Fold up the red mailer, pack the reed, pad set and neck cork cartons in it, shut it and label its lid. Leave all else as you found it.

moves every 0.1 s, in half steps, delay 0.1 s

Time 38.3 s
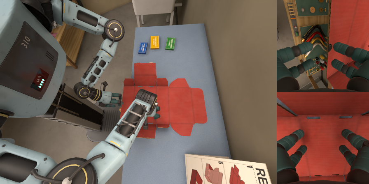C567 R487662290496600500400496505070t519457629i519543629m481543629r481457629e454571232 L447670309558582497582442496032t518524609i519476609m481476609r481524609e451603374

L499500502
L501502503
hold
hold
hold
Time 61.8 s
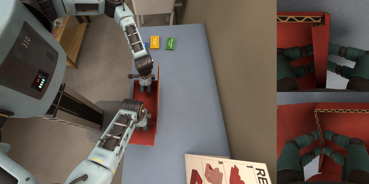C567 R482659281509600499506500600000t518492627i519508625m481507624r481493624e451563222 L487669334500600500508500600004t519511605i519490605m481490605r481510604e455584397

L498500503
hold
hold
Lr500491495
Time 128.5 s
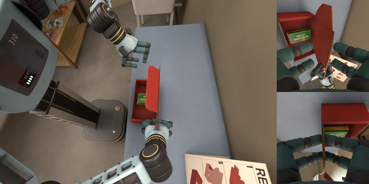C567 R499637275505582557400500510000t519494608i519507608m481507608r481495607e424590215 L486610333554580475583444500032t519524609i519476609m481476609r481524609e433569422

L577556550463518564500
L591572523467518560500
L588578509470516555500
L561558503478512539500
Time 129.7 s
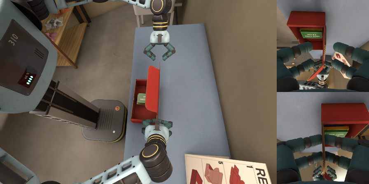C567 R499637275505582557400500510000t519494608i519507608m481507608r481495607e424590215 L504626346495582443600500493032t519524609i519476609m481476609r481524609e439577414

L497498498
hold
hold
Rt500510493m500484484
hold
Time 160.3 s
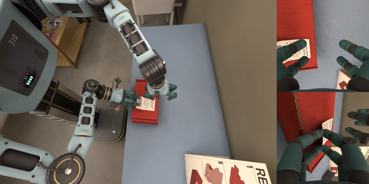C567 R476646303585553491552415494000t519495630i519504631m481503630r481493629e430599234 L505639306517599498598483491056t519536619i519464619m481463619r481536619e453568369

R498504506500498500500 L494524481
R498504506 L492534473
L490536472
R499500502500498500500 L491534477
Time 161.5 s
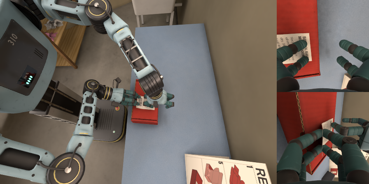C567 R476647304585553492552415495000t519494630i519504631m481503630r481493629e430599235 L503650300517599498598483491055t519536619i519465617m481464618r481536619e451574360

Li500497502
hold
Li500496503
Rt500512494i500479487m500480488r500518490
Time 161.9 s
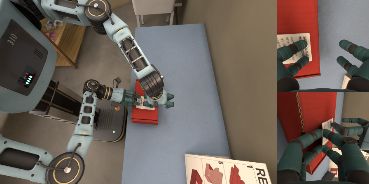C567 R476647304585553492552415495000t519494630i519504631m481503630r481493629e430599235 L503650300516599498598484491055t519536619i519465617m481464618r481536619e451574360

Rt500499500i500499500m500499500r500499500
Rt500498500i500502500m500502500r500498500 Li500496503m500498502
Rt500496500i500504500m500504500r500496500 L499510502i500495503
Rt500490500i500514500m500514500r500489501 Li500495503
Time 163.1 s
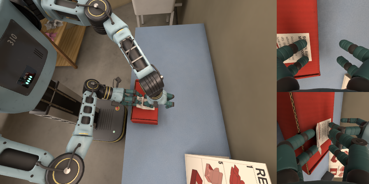C567 R476646304585553493552415495026t519478630i519520631m481520631r481482629e430599234 L503650300516599499598484491055t519536619i519465619m481464619r481536619e451574360

R496504499r500499501 Li500493502
Rt500499501i500498500m500498500r500498501
hold
hold
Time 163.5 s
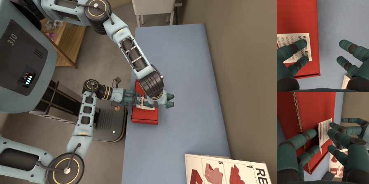C567 R476647304585553493552415495020t519480630i519516630m481517630r481486629e430599234 L503650300516599499598484490055t519536619i519465619m481464619r481536619e451574360

Rt500500501i500498500m500498501r500499501 Li500492502
Ri500499500m500499500
Rr500498501
Ri500499500m500499500r500499501 Lm500498501
hold
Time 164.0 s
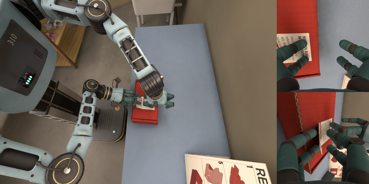C567 R476647304585553493552415495017t519481631i519515630m481515630r481486630e430599234 L503650300516599499598483490055t519536619i519465619m481464619r481536619e451574360

R493500500r500498501 Li500491501
R486498503
R479498503
R473498504m500501500
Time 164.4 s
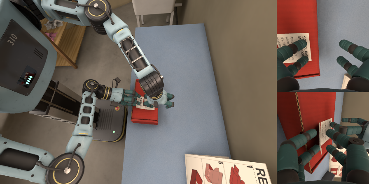C567 R475647304585553493552415495016t519481631i519514630m481515630r481486631e430599234 L503650300516599499598483490056t519536619i519464619m481463619r481536619e451574360

R469498503
R466498503t500501500m500499500r500500499
R465498505t500499500i500505500m500504500r500496499
R476498503i500506501m500505501r500495500 Lm500499501
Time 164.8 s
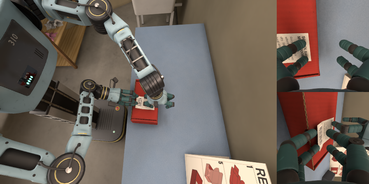C567 R471646304585553493552415495016t519481631i519514630m481515630r481485631e429600234 L503650300516599498598484490057t519536619i519463619m481463619r481536619e451574360

R486500503 Lm500499501
hold
Rm500501500 Li500493502
Ri500501500r500499500
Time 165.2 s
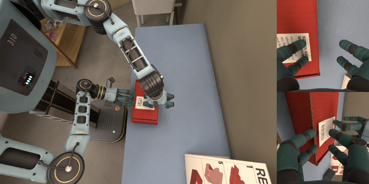C567 R468646305585553493552415495023t519480631i519519631m481520631r481481631e429601235 L503650300516599498598484490057t519536619i519463619m481463619r481536619e451574360

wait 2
Li500494502
hold
R501502503
hold
Lm500500501
hold
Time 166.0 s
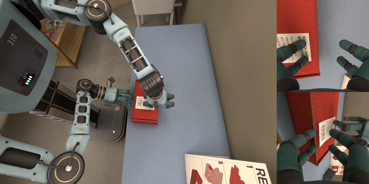C567 R468646305585553493552415495023t519480631i519520631m481520631r481480631e429601235 L503650300516599499598484490057t519536619i519463619m481463619r481536619e451574360

hold
R483500500501500496500e501500506
R464500502500500490500
R453506502497502486500 Li500495502
R452514503497502483500
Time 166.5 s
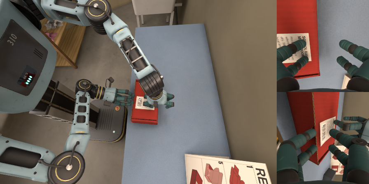C567 R466646305586551493551414495023t519480631i519520631m481520631r481480631e429602236 L503650300516599499598484490057t519536619i519463619m481463619r481536619e451574360

R464528502498502482500
R480542501498500482500
R491550499500500483500e488522521
R498554499499500484500 L499510502
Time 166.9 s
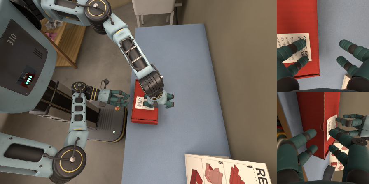C567 R460650305590542491542409496024t519480631i519520631m481520631r481480631e426606239 L503650300516599499598484490057t519536619i519463619m481463619r481536619e451574360

R511544498499500487500 L489510502
R522534496498500492500 L479510503
R522518496 L468510505
R513508499 L462510506
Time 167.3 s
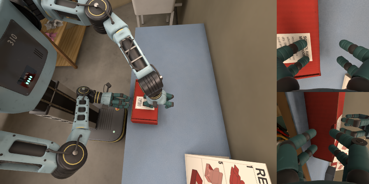C567 R462657305593535491534406496024t519480631i519520631m481520631r481480631e425609242 L502651300517599499598483490054t519536619i519466619m481466619r481536619e451574361

L459508506i500491502m500495502
L459508506
L461508505i500490502m500494502
L462508506m500494501
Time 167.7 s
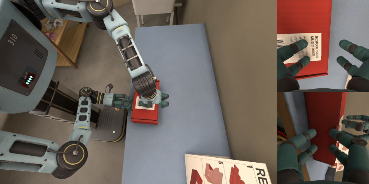C567 R463658305594534491534406497024t519480631i519520631m481520631r481480631e425609242 L497651301517598499598483490055t519536619i519465619m481467619r481536619e452573365

L462508506i500491502m500493501
L462508506i500491502m500493501
L462508506m500493501
L461508505
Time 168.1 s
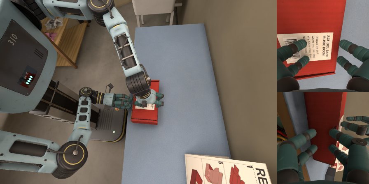C567 R463659305593534491534406497024t519480631i519520631m481520631r481480631e425609241 L492651302517598498598483490056t519536619i519464619m481465619r481536619e452572369

L461506505m500494501e502492511
L462508506i500491502
L472506505
Li500492501
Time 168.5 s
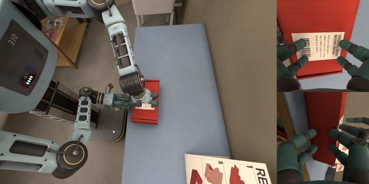C567 R463659305593534491534406497024t519480631i519520631m481520631r481480631e425609241 L486651302517598498598483490057t519536619i519463619m481463619r481536619e453570371

L492506502
Lm500496501
hold
Li500493501
Lm500497501
Li500494501
hold
R497498501
hold
Lm500497500
R498500499 Li500495501m500498500
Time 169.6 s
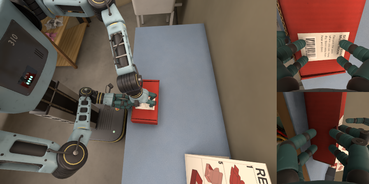C567 R463658305593534491534406497024t519480631i519520631m481520631r481480631e425609241 L484651302517599499598483491057t519536619i519463619m481463619r481536619e453570372

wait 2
R483498472t500488500i500512500m500512500r500488500 L498482503t500507510i500490511m500493511r500506511
R469496440t500487500i500513500m500513500r500487500 L499460509t500506510i500489513m500492513
R459494414501502503500e465496413 L500442529i500486512m500489513r500506509
R460494402501502506500e449494397 L502436554t500501503i500495506m500495506
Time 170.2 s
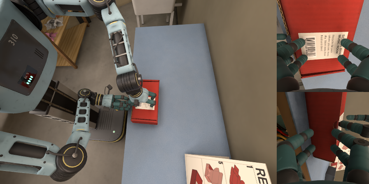C567 R461658301593534491534406497039t519472631i519527631m481527631r481473631e424608238 L484649303517599499598483490068t519542627i519457627m481458626r481541626e453569372

R468492398502502508500 L503436580t500501501i500503500m500501500
R474490397499500512500 L505440598i500506498
R481490397500500514500 L507442607m500504497
R483490397501500516500 L508446605i500503498
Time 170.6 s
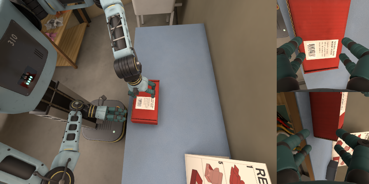C567 R456657287592538491538407496049t519467631i519533631m481532631r481467631e416606221 L485640311518598498598482491074t519543629i519453632m481454632r481543629e452563384

R483490397501502516500e455430406 L506462577m500501499
R483488401501502516500e451428416 L501478544
R486492428e465446442
hold
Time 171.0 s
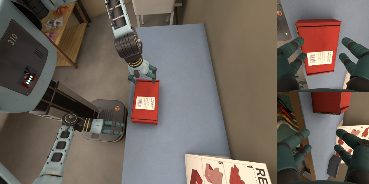C567 R453656268588547491547412495049t519467631i519533631m481533631r481467631e409595205 L486632327518598498598482490070t519543629i519457629m481457629r481543629e449559397

R497500486501500503500
hold
hold
hold
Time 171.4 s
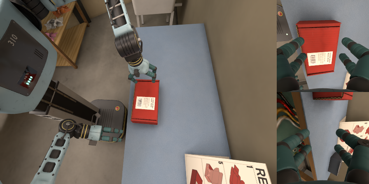C567 R452656263586550492550413495049t519467631i519533631m481533631r481467631e406591201 L486632327518598498598482490070t519543629i519457629m481457629r481543629e449559397

R497498501
hold
hold
hold
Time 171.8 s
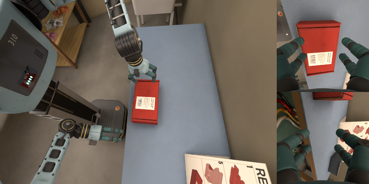C567 R452655263586550492550413495049t519467631i519533631m481533631r481467631e406591201 L486632327518598498598482490070t519543629i519457629m481457629r481543629e449559397

hold
hold
hold
hold
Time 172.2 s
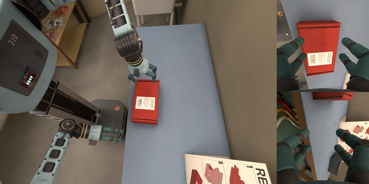C567 R452655263586550492550413495049t519467631i519533631m481533631r481467631e406591201 L486632327518598498598482490070t519543629i519457629m481457629r481543629e449559397

done
